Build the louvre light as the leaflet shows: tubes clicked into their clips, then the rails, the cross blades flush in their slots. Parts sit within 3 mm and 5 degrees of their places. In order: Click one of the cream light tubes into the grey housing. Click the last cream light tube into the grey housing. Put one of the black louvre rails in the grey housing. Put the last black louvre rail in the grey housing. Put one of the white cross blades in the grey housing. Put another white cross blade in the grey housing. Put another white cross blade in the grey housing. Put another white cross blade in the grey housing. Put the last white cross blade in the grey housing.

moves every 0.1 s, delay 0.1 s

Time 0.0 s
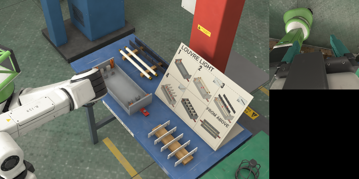C549 R426731345500600500588500452094e468693417

hold
B502500501
B508500503
B516501506
B524501509
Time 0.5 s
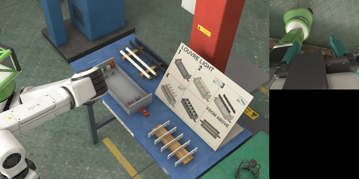C549 R428731348500600500588500453094e468693419

B530501511
B535502513
B539502515
B541502515
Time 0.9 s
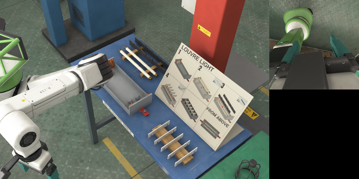C549 R434731364500600500590500456094e471693435

B542502515
B541502515
B538502514
B534501513
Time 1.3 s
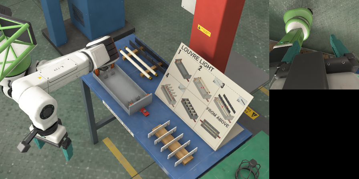C549 R441731384500600500592500460094e475693457

B528501511
B521501508
B513501505
hold
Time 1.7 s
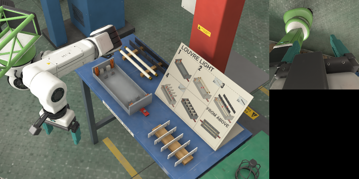C549 R445731397500600500593500463094e477693472

hold
hold
hold
hold
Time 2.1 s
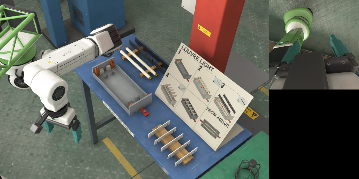C549 R445731397500600500593500463094e477693474

R500500501500500500460
R502501506500500500460
R504503514500500500460
R509506527500498500460
R513508539500497500460
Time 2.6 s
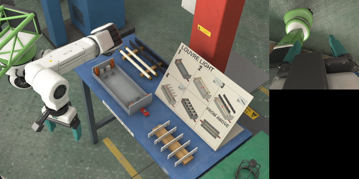C549 R446732400500600500593500463082e478693477

R515510547500495500460
R516511551500493500465e494519554
R516511552500491500500e489519556
R516511551501491500500e478506560
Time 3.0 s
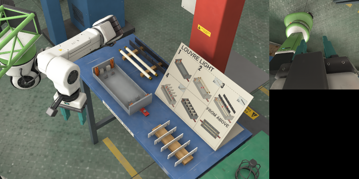C549 R452736418500600499595500470046e477700498

R516511551501491500500e470501560
R516511552501491500500e463500560
R517511552500491500500e463508555
R517511551500491500500e459507551
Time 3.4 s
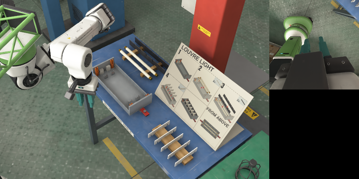C549 R460741443500600500599500485029e462703529

R517511551500491500500e456506546
R516511551501491500500e453502541
R516511552501491500500e454504535
R516511552501491500500e457508530
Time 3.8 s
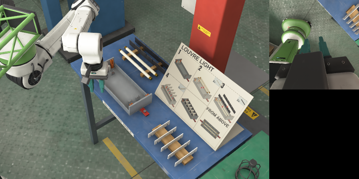C549 R467745462500600499600500496029e448705544

R516511551500491500500e456503525
R517510551500491500500e459504521
R517510551501491499500e462501516
R517511551501491499500e465499512
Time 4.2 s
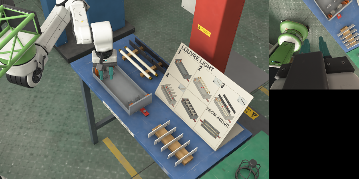C549 R474750484499600499600501509029e429708555

R517511552501491499500e471504510
R517511552501491500500
R517511551500491500500
R517511551500491500500
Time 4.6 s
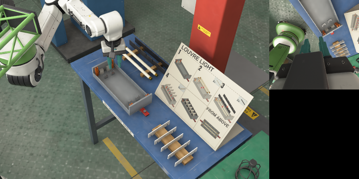C549 R481755505500600500597500522029e417710560

R518511551501491499500
R518512551501491499500e492503502
R518514550501491500500e494495500
R517516550501491500500e498499500
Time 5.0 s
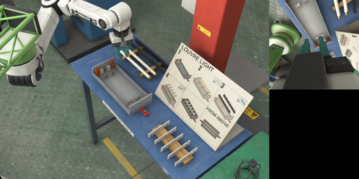C549 R489760527500600499594501535029e412715563

R517519548501491499500
R516523547500491499500
R516527544500491500500
R516532541501491500500
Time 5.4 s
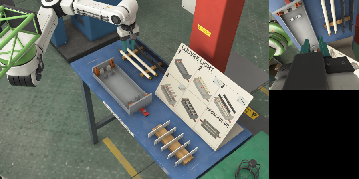C549 R495768548500600499588501547029e411718563

R514538536501491499500
R511543530501492499500
R509546520501495499500
R507544511501497500500
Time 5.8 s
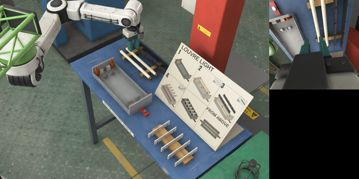C549 R501784564500600499582501558029e415727564

R504534504
R502522500
R501510499
hold
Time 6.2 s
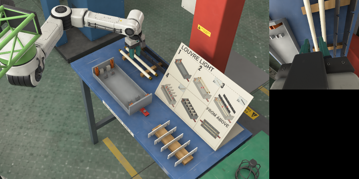C549 R502799567499600500580501560029e417734563

hold
hold
R500504499
R500509499
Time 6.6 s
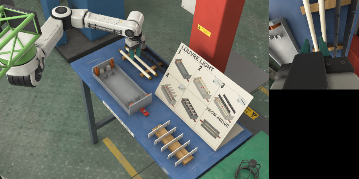C549 R502799567500600500580500560029e417735563

R499516498500500499500
R499521498500499499500
R499523498
R500522499
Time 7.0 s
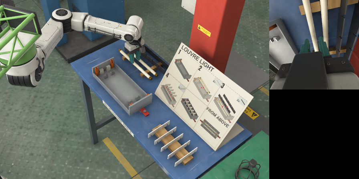C549 R502807566500600500580500561029e416738563

R500516500
R500512499
R500506500
hold
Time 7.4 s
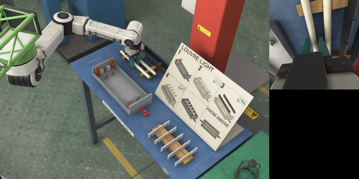C549 R502814566500600500580500561029e417743563

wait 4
R500499500
hold
R500499500
hold
hold
R500499500500500500470
hold
hold
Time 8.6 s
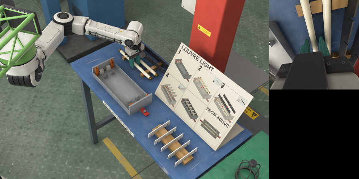C549 R502814566500600500580500561029e417743563

hold
hold
hold
R500497500
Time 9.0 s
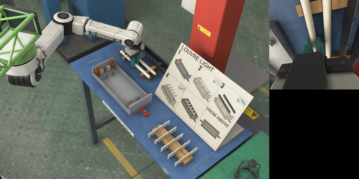C549 R502813566500600500580500561015e417743563

R500491500
R499479498
R498466496e496485502
R494461487
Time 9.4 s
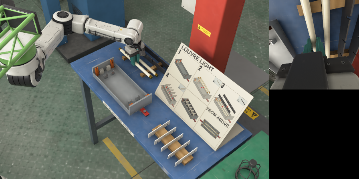C549 R502809566501600500580499561015e416740563

R488465474499500500500
R482476462
R479488456
R478497452499500500500
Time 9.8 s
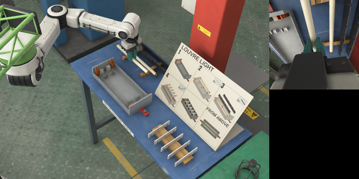C549 R497795556501600500580499561015e411733565

R477500451
R477500451498500500500
R477501451
R480509456
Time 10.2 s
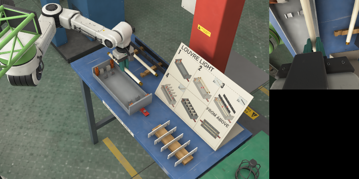C549 R488795536502600499580499560015e406732566

R485522465499500500500e499518500
R491527478
R496523490
R499514497
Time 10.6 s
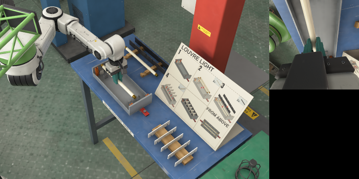C549 R481802522502600498580500561015e405738565

hold
hold
hold
R500502499500501499500
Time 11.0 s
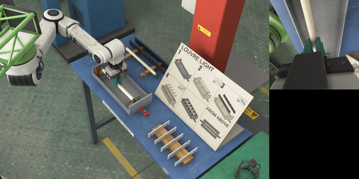C549 R481805521502600498580500561015e405740565

R499504499
R499505500
R500505500
R500504501
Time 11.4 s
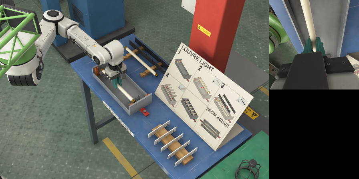C549 R480808521502600498580499560015e405742565

R499503501
R499503501
R499505500
R500506500
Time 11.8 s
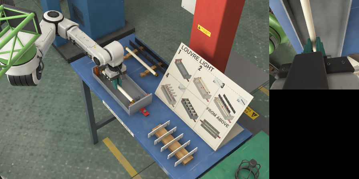C549 R480809521502600498580500560015e404742565

R500507500501500501500
R500507500
R500507499501500501500
R500507499501500501500
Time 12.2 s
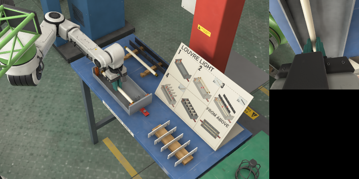C549 R480812522501600499580500560015e405744565

R500507499
R500508499
R500510500
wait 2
R500507499
R500504499
R500501499
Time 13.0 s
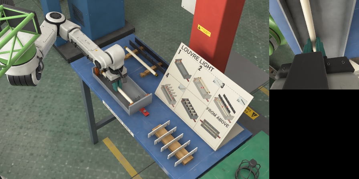C549 R480813521501600500580500560015e406744565

R500499499
hold
hold
R500498500
R500497500
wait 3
R500498499500500500515
hold
hold
R499499500
hold
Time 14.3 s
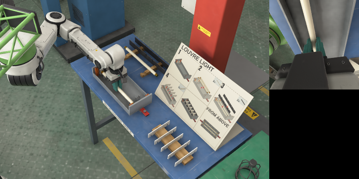C549 R480812521501600500580499560015e406744565

hold
hold
R500499500
R500490500
R501480501
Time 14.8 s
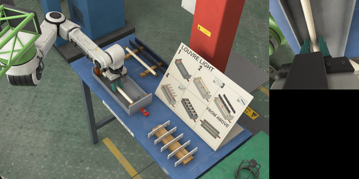C549 R480812521501600500580500560030e406744565

R506475510
R512476520
R518484532
R522492539
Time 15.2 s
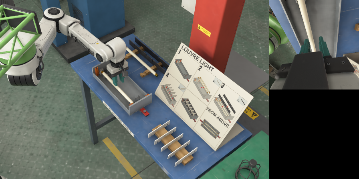C549 R484802527501600500580499560030e407736565

R524498543e507502499
R524499543
R524500543
R525500543
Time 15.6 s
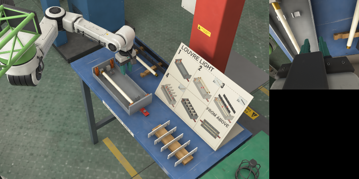C549 R493801543500600499580500560030e409737565

R525501543
R524501542500499500500
R522502539
R520504534
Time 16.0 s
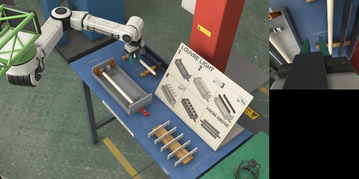C549 R503801561500600499580501561030e417736563

R514505524
R508506514
R503504506
hold
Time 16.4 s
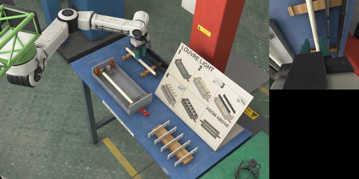C549 R509803572500600499579501561030e424737561

hold
hold
hold
R501504500501500500500
R501510500
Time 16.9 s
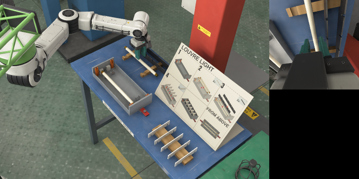C549 R510804572500600499579500561030e425738561

R501517500
R500520501
R500518500501501500500
R500513500
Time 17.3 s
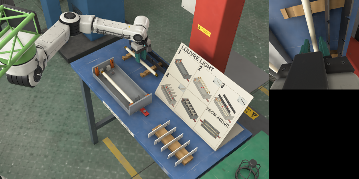C549 R510811572500600500579500561030e425741560

R500506499
hold
R500500500
hold
hold
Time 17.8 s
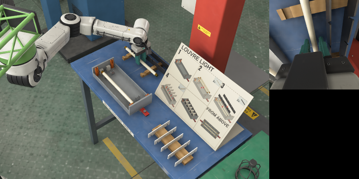C549 R510814572500600501580499560030e426743560

R500499500500500500470
hold
hold
hold
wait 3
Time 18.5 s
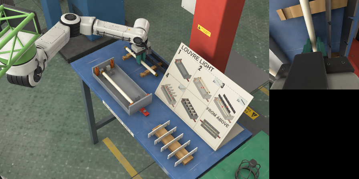C549 R510814572500600501580499560016e426743560

hold
R500496500
R500490500
R499479498
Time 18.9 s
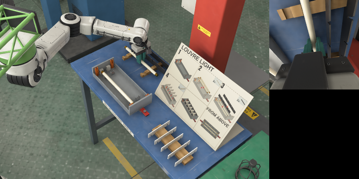C549 R510813572500600501580499560015e426742560

R498466496
R495460488499500500500
R489462475
R484473464e481489506
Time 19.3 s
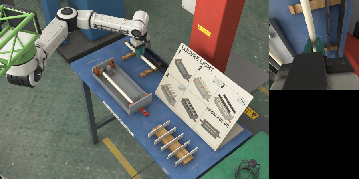C549 R509799569501600501580499560015e423735561

R480487456499500500500
R478497452
R477500450499499500500
R478500449498499500500
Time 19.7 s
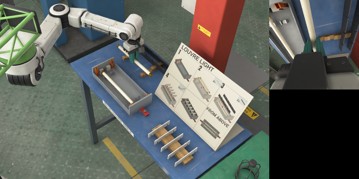C549 R500794550501600500580499560015e415732564

R478502450
R480511456
R485524467499500500500
R491529479
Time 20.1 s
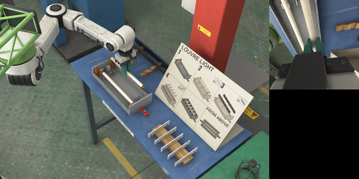C549 R491797531501600499579500561015e411733565

R496524490
R499514497
R500506500
R500501500
